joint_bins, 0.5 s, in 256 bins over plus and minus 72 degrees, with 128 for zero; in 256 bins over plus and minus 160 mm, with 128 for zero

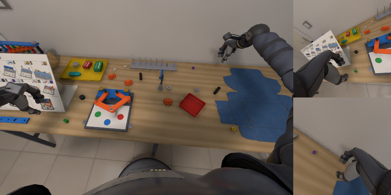R joints 63 60 -56 63 65 -57 15, 649 -537 938, -1 0 -100, 97 -24 -1, 32, tips 15 23 125, 24 70 125, 6 70 125, -10 40 66, -21 40 59. L joints -4 66 21 142 -123 95 -133, 390 351 1018, 0 0 -100, -98 -18 0, 34, tips 15 -22 125, 24 -71 126, 6 -72 126, -10 -41 66, -21 -39 59. Torso joints 694. Base. Camera 121 -9 1393, 55 -8 -83, -14 -99 0

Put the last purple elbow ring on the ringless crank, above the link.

128 128 128 128 128 128 128 86 128 128 128 128 128 128 128 128 128 128 128 128 128 128 128 129 129 127 128 128 128 129 92 128 128 128 128 128 128 128 128 128 128 128 128 128 128 128 128 128 128 145
